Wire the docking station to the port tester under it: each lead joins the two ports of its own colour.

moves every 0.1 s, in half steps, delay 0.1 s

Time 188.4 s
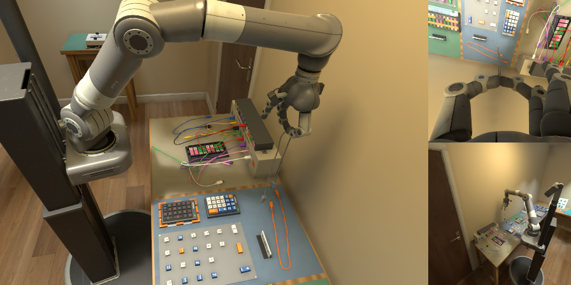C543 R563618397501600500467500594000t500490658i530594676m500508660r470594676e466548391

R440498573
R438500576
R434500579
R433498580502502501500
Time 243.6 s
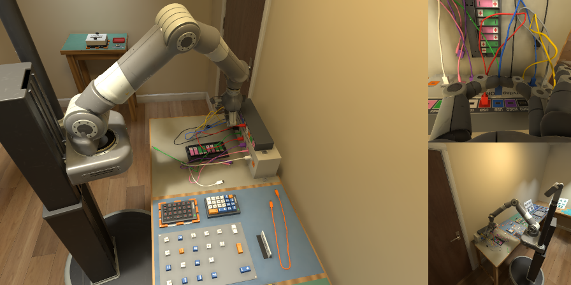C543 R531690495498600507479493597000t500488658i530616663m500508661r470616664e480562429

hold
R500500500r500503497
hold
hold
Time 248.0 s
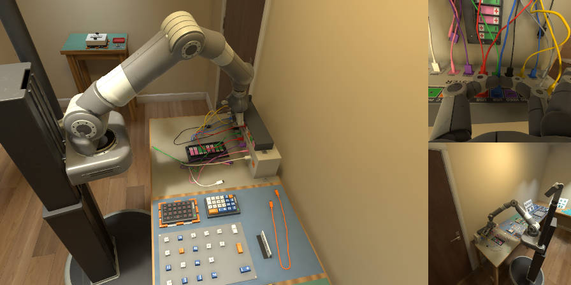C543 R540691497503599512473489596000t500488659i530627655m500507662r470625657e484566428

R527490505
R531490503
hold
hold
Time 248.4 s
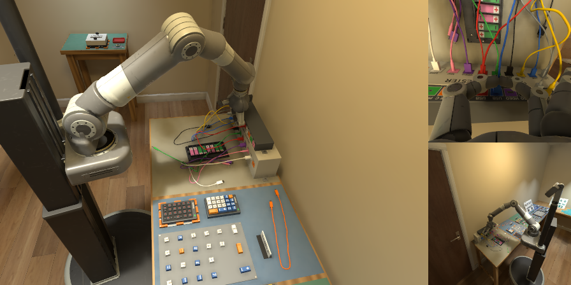C543 R541691498503599512473489596000t500487660i530627655m500507661r470625657e485567429

R521492501t500496498i500498502m500508498r500501499
R512494500501500498500t500494498m500510498
R504496498500500500500t500494498m500512498
R492498497499500502500t500495499m500507500
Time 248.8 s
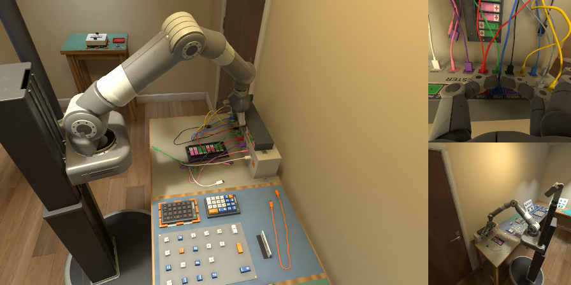C543 R541690498503599512473489596005t500485658i530625657m500513659r470624658e485566428

R488480497t500496500m500501501
R483464497t500499500m500498501
R462462493t500501501
R438472497t500502501m500498500
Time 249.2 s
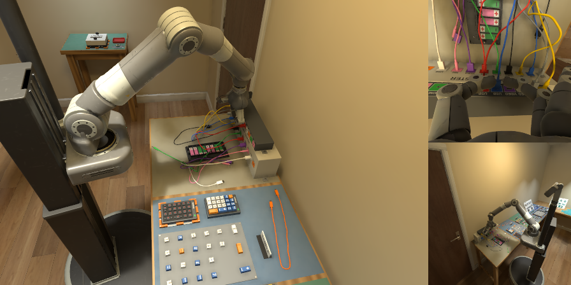C543 R538685497503599512473489596012t500481657i530625657m500516660r470624658e482563427

R428492521497502501500
R428514547496504502500
R435528565495506504500
R438530572493508503500
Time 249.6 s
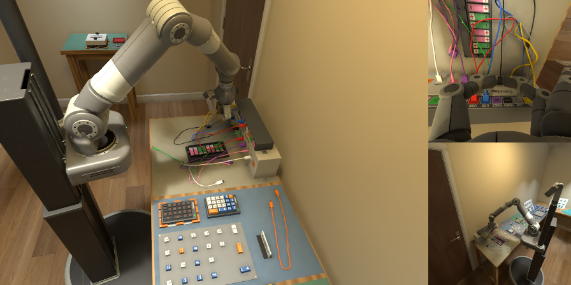C543 R522685503502599510475491596009t500483658i530625657m500515660r470624658e475557430

R437530574493508503500
R441530571495508504500
R446528567496506502500
R450526561496506502500
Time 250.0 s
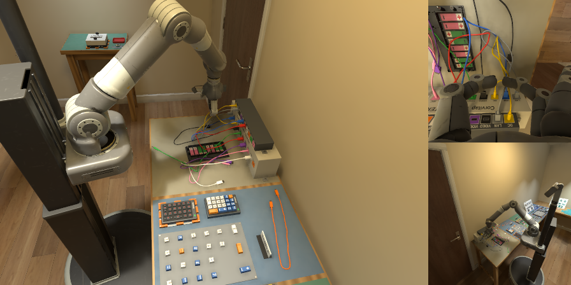C543 R509692519500600505482495598009t500483658i530625657m500515660r470624658e474561444

R460518548497504501500
R474512531499502502500
R487504513500502500500
hold
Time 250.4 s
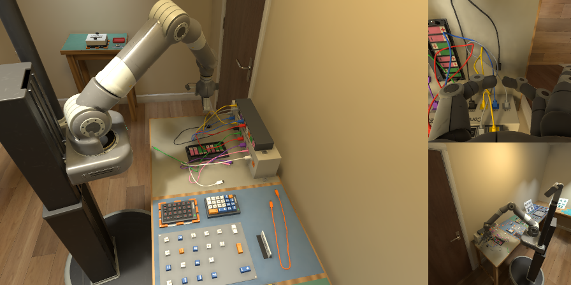C543 R501696528499600503485497599009t500483658i530625657m500515660r470624658e472565454

hold
hold
hold
R500524512502500501500
R499550523
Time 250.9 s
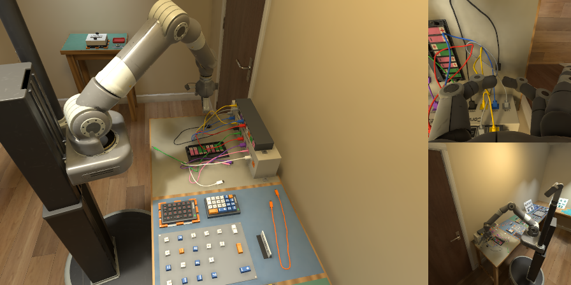C543 R501696528500600503485497599009t500483658i530625657m500515660r470624658e471565454

R501570529502498501500
R501580529504498500500
R501586517
R501584503
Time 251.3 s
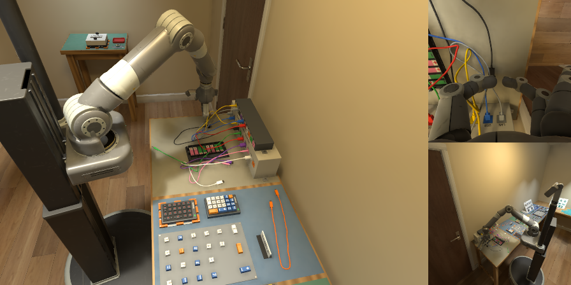C543 R501710534499600505484495599009t500483658i530625657m500515660r470624658e475576461

R500564488
R502538478
R504518472
R504512472
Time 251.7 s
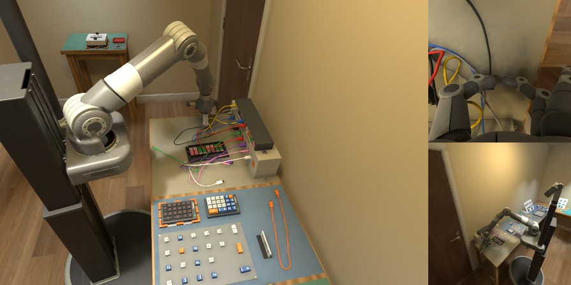C543 R501724532499600505484495599009t500483658i530625657m500515660r470624658e478584464

R503514483
R500518493
R498512499
R500504500
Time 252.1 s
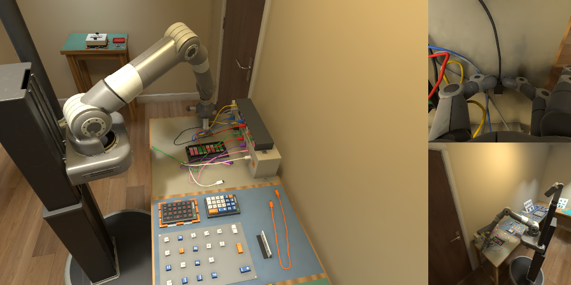C543 R502727528499600505484494599008t500483658i530625657m500515660r470624658e480584463

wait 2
Rt500504500m500495500r500501499
hold
Rm500495500
Rt500504500m500495500
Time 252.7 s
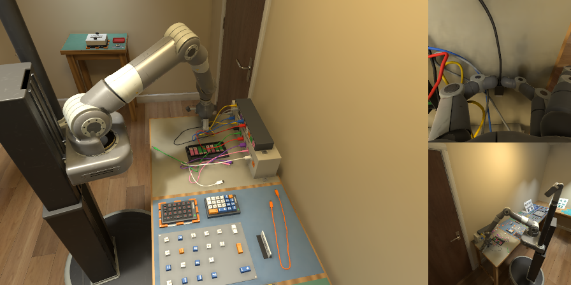C543 R502728528499600505484495599003t500485657i530625657m500512660r470623658e479584463

Rm500495500
Rt500501500m500500499
Rt500503499i500499501m500494497r500500499
Ri500498502r500499501
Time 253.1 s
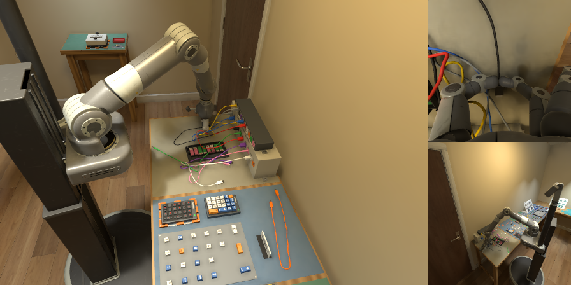C543 R502727528499600505484495599000t500486658i530625657m500509661r470623658e479584463

R498498503i500497502
R494490501r500501499
R484486499i500498501e498486492
R470486495i500497502
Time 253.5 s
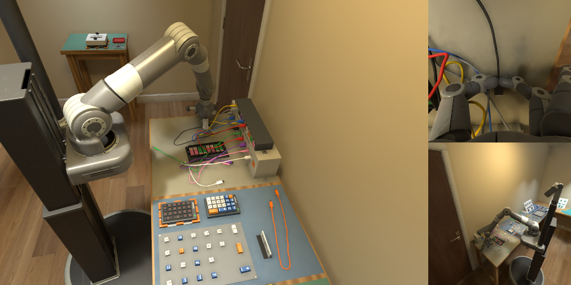C543 R501727528499600505484495599000t500486658i530621660m500508660r470621660e479583463

R467474493i500497503r500498501
R474450496t500503498r500497502
R487428499r500497502
R497418498
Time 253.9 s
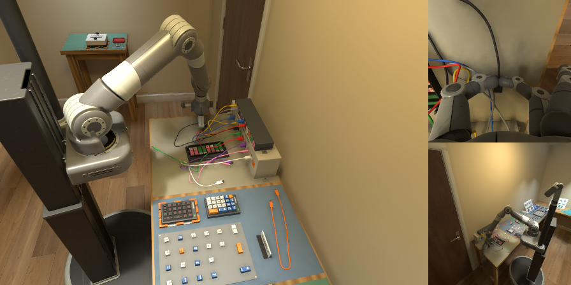C543 R495720527499600506484494599000t500486658i530619662m500508660r470619662e476576461

R500414500r500499501
R500414500
R498412492
R494410480
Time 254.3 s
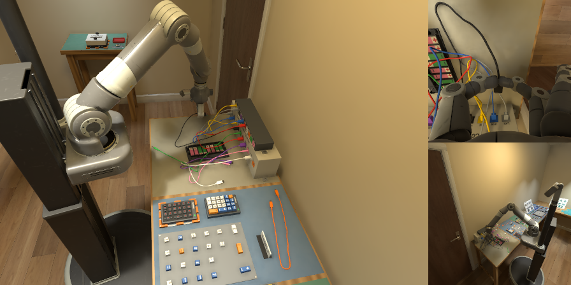C543 R494701527499600506484494599000t500486658i530618663m500508660r470618663e471565454

R487410464499498502500
R482412446499496502500
R498434444499496502500
R530464460499496502500
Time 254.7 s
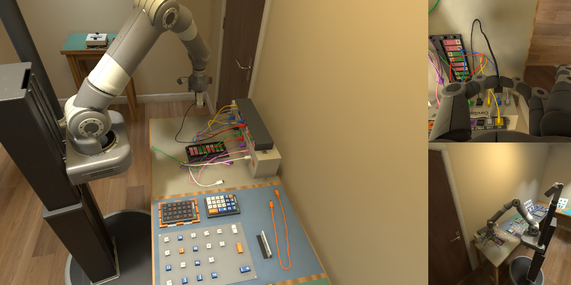C543 R492681519499600506482494598000t500486658i530618663m500508660r470617663e463551443

R565498484497496501500
R591524503497496501500
R598534503499496502500
R596532494
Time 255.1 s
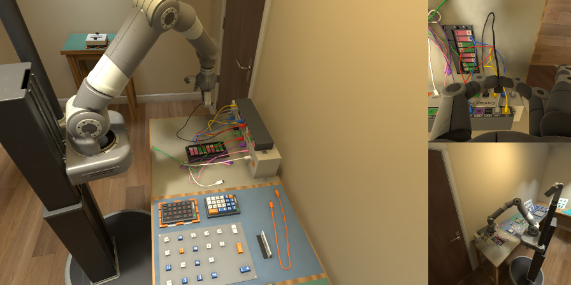C543 R504679515499600505479495598000t500486658i530618663m500508660r470617663e467553439

R585528485
R569526480
R549526486
R531528496
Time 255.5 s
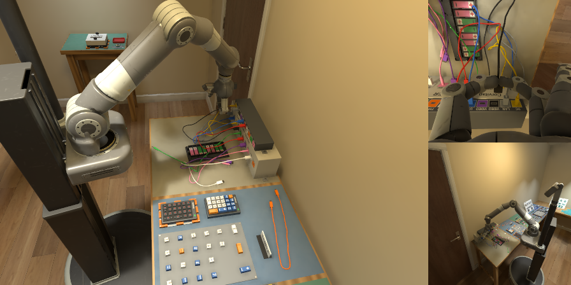C543 R523685512498600505478495597000t500486658i530618663m500508660r470617663e478563440

R518522502
hold
hold
hold
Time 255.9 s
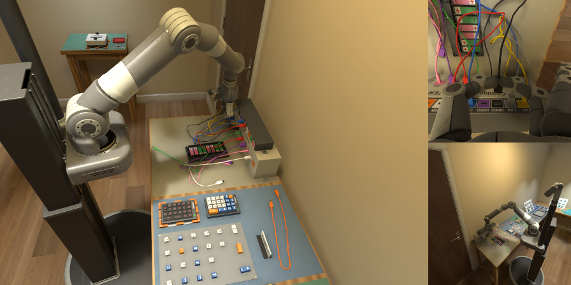C543 R528690512498600505478495597000t500486658i530618663m500508660r470617663e481567441

hold
hold
hold
Ri500508492r500509492
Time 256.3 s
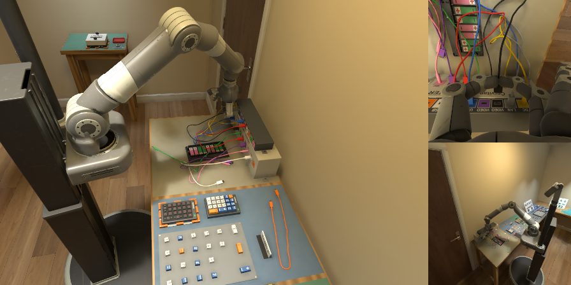C543 R528690512498600505478495597000t500486658i530618663m500508660r470617663e481567441

hold
Rr500507494
hold
Ri500501500
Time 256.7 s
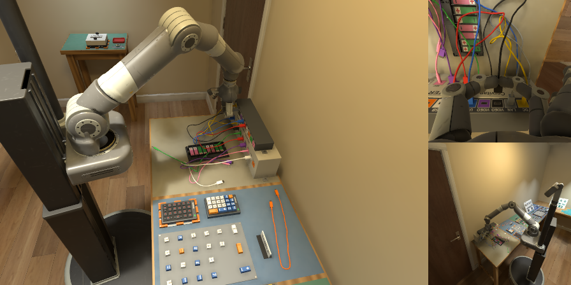C543 R528690512498600505478495597000t500486658i530625656m500508660r470626656e481567441

hold
hold
hold
hold
R504500500499500494500
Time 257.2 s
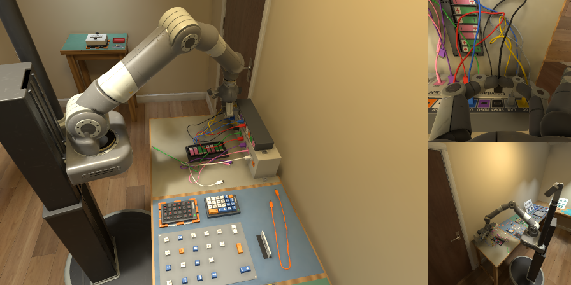C543 R528690512498600505478495597000t500486658i530626656m500508660r470626655e481567441

R508500503499502490500
R510498504498502489500
R512498503498502489500
R511500505498502489500
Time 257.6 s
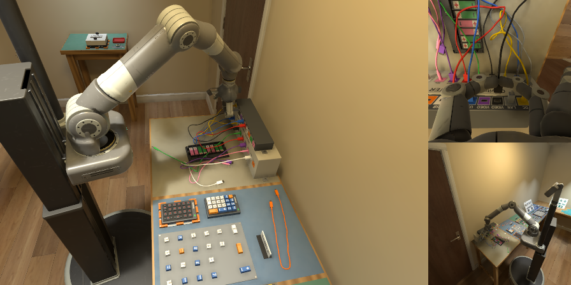C543 R529690512504600504479497598000t500486658i530626656m500508660r470626655e479566443

R510500504499504487500
R510500504499504487500
R510500504498502489500
R511502502498502492500
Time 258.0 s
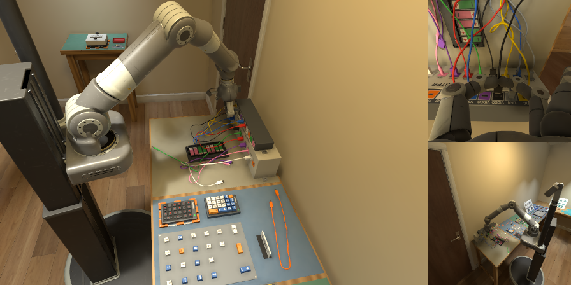C543 R532690513513599503481500598000t500486658i530626656m500508660r470626655e476564446

R511504502499500494500
R509504501
R509504501
R506504502
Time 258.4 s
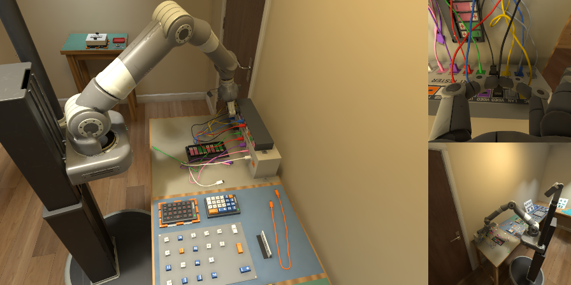C543 R534690514517598502481502598000t500486658i530626656m500508660r470626655e475565448

R506506502
hold
hold
hold
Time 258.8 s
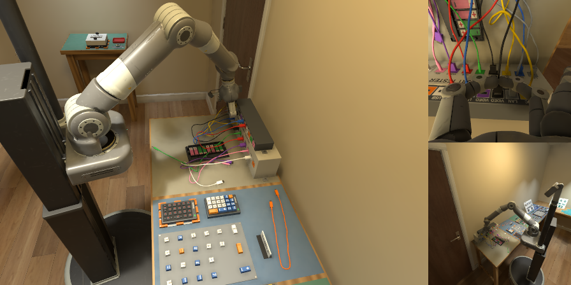C543 R535691514517598502481502598000t500486658i530626656m500508660r470626655e476566448

R499494497
R496488495
R498492496
R503500499i500501499
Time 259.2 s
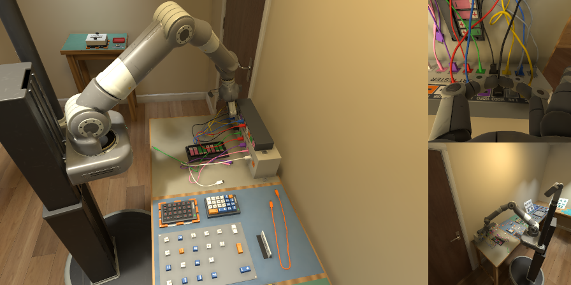C543 R535690514517598502481502598000t500486658i530626656m500508660r470626655e475565448

R508506503
R508506503
R506502502
hold
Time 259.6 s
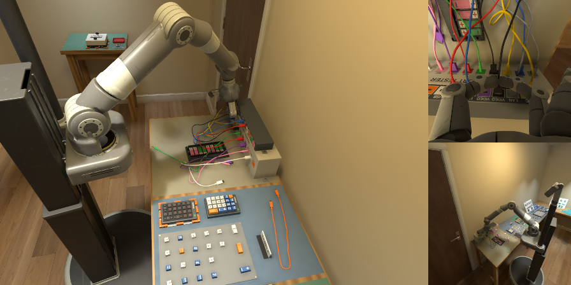C543 R535691514517599501482502598000t500486658i530627655m500508660r470626655e476566448

R506498499
hold
hold
R499496502
R494494501
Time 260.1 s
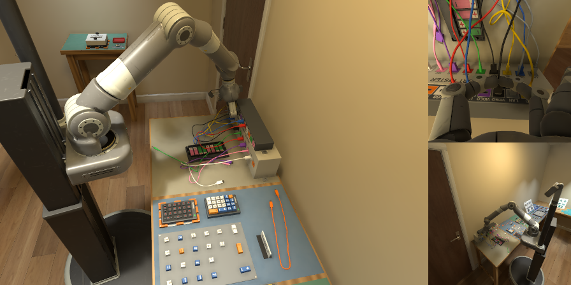C543 R535691514517599501482502598000t500486658i530627655m500508660r470626655e476566448

hold
R502502501
R505506503
R506506502
